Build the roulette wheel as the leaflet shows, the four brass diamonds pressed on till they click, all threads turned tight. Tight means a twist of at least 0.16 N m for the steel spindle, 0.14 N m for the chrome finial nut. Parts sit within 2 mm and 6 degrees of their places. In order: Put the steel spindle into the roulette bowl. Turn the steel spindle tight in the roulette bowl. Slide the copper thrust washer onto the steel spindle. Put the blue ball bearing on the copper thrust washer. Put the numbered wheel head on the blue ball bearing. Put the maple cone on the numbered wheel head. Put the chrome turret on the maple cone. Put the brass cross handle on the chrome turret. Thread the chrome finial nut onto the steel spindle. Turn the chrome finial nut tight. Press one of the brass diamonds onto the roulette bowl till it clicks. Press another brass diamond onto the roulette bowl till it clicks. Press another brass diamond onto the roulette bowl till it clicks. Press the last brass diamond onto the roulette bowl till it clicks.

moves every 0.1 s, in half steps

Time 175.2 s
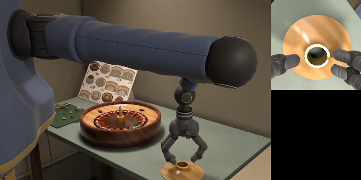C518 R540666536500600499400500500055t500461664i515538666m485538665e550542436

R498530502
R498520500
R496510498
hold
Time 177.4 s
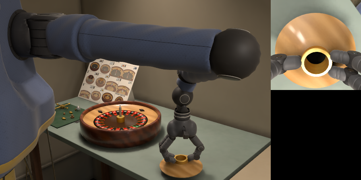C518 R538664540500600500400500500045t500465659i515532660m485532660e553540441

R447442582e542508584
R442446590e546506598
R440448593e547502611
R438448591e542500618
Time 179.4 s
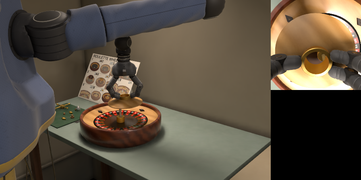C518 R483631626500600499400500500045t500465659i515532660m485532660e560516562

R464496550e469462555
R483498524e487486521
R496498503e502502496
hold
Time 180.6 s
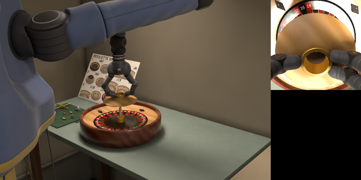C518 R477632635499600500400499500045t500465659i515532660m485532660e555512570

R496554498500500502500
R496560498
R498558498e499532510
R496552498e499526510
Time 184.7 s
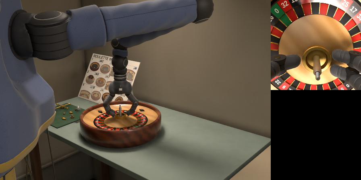C518 R477653635498600500400498500049t500464662i515535663m485535663e555524575

R483412504511500495500
R467410508521500495500t500501498i500497498m500497498
R443442519537500493500i500495499m500496499e494482503
R420480526552500490500t500501500i500496500e482500534
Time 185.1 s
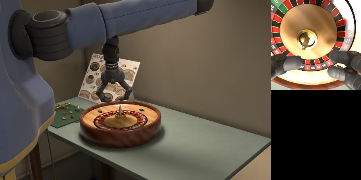C518 R468638639503598521400503500042t500466658i515530660m485531660e555516573

R403502534553498495500t500502500m500497500
R394512539548496500500t500503500
R392520541541496507500m500499500e465558570
R390524541531496512500t500504499i500498499m500498499e466562560
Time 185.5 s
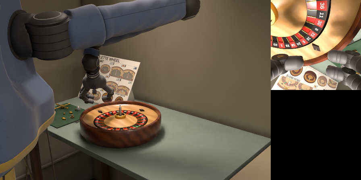C518 R445641648501586552400502499038t500468658i515529660m485529660e545523590

R392524541520494515500t500501500i500499500m500500501e469558555
R392524543510494515500t500501500m500500501
R392524545502494514500i500501500m500501500
R392524545500494516500e462548546
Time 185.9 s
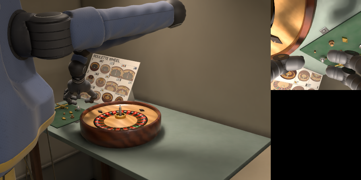C518 R422647658490582556400492495036t500470658i515528660m485529660e534532606

R392524545490494515500e451530554
R393524547474494511500e431510570
R395522549461496505500e414514574
R399520548452498500500
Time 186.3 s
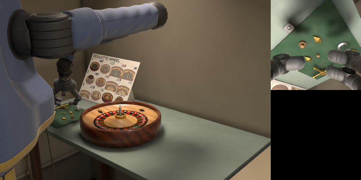C518 R399652669484592536401484495036t500470658i515529660m485529660e517535622

R406518545450498496500
R408516543453498492500
R410514539459500493500
R424514531472500495500e395508551
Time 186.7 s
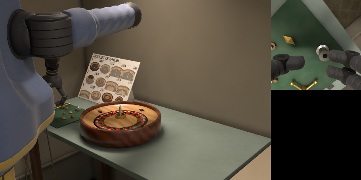C518 R382656677488599506401488499036t500470658i515529660m485529660e489537639

R441510523486500496500
R468502512
R490498503
hold
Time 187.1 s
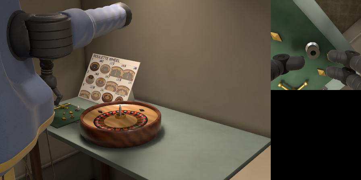C518 R374658680489599500401489500036t500470658i515529660m485529660e479537643

R498500498500500500500
hold
R498502500
R500520500
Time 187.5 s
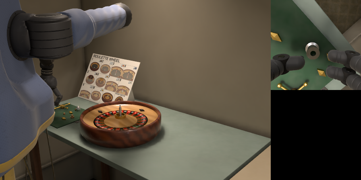C518 R374659680489599500401489500036t500470658i515529660m485529660e478538643

R502540498
R502550498
R500548498
R498538498
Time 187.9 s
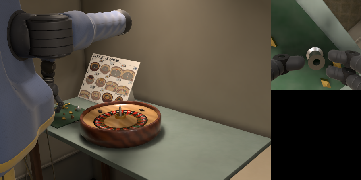C518 R375669680489599499401489500036t500470658i515529660m485529660e478545643

R498526500e494514501
R498512498
hold
hold
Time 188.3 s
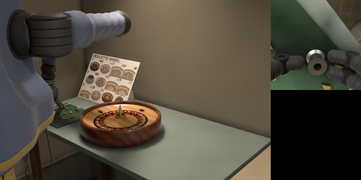C518 R375673680489599500401489500036t500470658i515529660m485529660e477546643

hold
Rt500504500i500496500m500496500
Rt500505500i500495500
Rm500495500
Rt500503500i500495500m500495500
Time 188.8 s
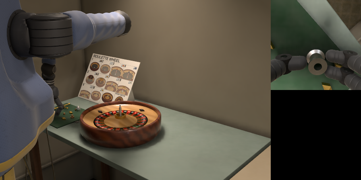C518 R375672680489599500401489500029t500474658i515525660m485526660e477546643

Ri500495500m500496500
Rt500502500i500495500m500496500
Rt500503500i500495500m500496500
Rt500504500i500495500m500495500
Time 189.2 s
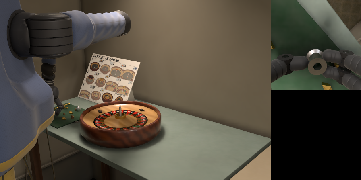C518 R375672680489599500401489500021t500477658i515519660m485521660e477546643

Rt500504500i500495500m500495500
Rt500499500i500500499m500501500
Rt500502498i500498499m500499499
Rt500506496i500496497m500496497
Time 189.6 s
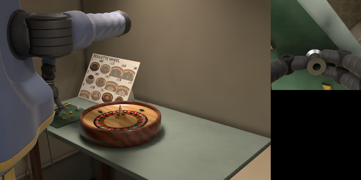C518 R375673680489599500401489500018t500478659i515517660m485518660e477546643

Rt500508495i500494497m500494496
Rt500507497m500494498
Ri500495499
Rt500503500i500496499m500497500
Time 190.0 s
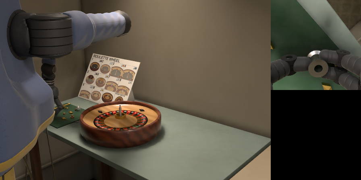C518 R375673680489599500401489500010t500482656i515514658m485515658e477546643

hold
R498494498t500504499i500495498m500496499
R504478497t500505499
R517460490
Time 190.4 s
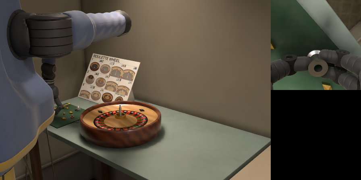C518 R375672680489599500401489500010t500482657i515514659m485515659e478545643

R547450478
R575446463t500506498i500493498m500494498
R594448455t500506497i500492497
R603454452t500507497m500493497
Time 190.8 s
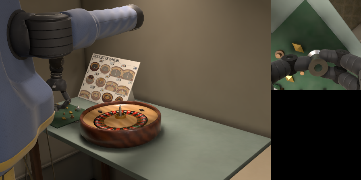C518 R388661674489599501401489500009t500483658i515514660m485515660e495538636

R605456453i500492496e598460442
R603458452e595460437
R603458452e593470431
R605458453e592472425
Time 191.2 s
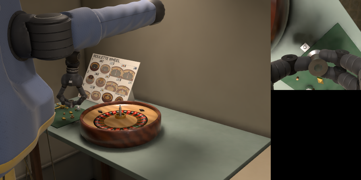C518 R414651663489599501401489500009t500483658i515514660m485514660e517530622

R607462451e593474417
R607462451e588476412
R605462451e586478406
R605466451e579482403
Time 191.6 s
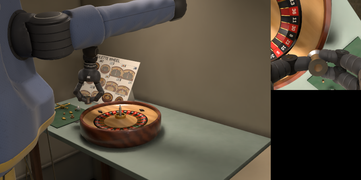C518 R438643652489599501401489500009t500483658i515514660m485514660e537524602

R607468451e575486397
R607468451e572490392
R605468453e568492388
R600474454e558496392
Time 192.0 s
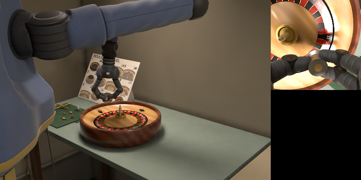C518 R462637641489599501401489499009t500483658i515514660m485514660e553521577

R584480460
R560484471
R530490486
hold
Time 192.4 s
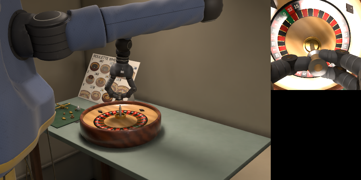C518 R476634635489599500401489499009t500483658i515514660m485514660e560522562

hold
hold
R500516496498500498500
R500532496496500498500
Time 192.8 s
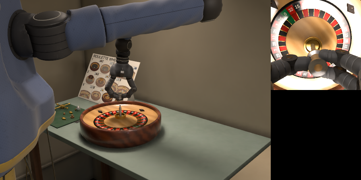C518 R477635635490599499401490500009t500483658i515514660m485514660e560522563

R498534498498500498500
R496526500
R496522498e500510502
R496524498e500510502
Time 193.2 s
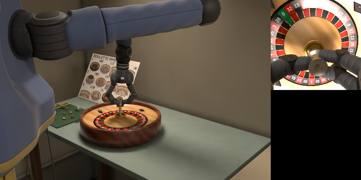C518 R477643635491600498400491500009t500483658i515514660m485514660e559525566

R498540498e500520504
R498552498
R498546498
R498534498
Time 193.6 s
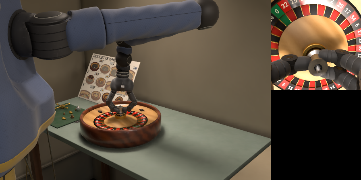C518 R477653635491600498400491500009t500483658i515514660m485514660e559530568

R498516498
hold
hold
Rt500505498i500494497m500495498
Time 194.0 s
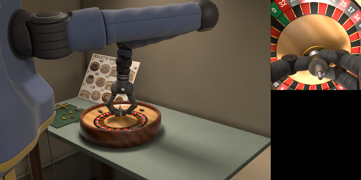C518 R477655635491600499400491500009t500483658i515514660m485514660e559531568

Rt500502499i500498499m500498499
Rt500499500i500501500m500501500
Rt500498500i500502500m500502500
Rt500496500i500503500m500504500
Rt500495500i500504500m500505500
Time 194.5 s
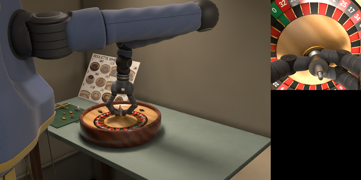C518 R477655635491600499400491500013t500481657i515516660m485517660e559531568

Rt500486503i500515500m500514500
Rt500483503i500513500m500512500
Rt500484504m500508500
Rt500488503
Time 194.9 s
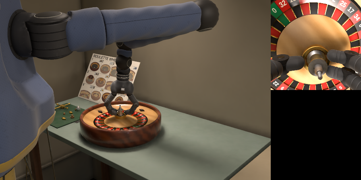C518 R477655635491600499400491500038t500468658i515529660m485529660e559531568

Rt500491502
Rt500497500
Rt500506499
Rt500508499
